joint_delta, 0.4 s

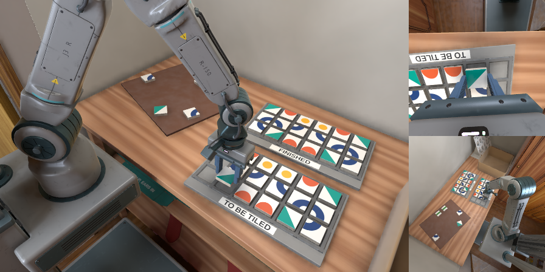R joints 49 26 1 123 -2 32 -49, 336 -302 880, -1 0 -100, -6 100 0, 47. Torso joints 507. Base. Camera -75 -561 1456, 57 47 -67, 64 -77 0

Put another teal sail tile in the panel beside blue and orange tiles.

R499521499506498473501490 B500500500
